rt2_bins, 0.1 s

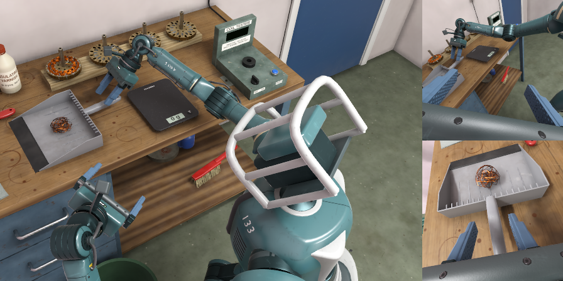R 631 -428 903, 50 50 -71, 70 -71 0, 52. L 418 32 1084, -8 -93 -35, -87 24 -43, 110. Camera 155 629 1923, 8 -68 -73, -98 -19 7

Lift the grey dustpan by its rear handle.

0 132 131 121 128 128 128 135 128 128 128 128 128 128 0
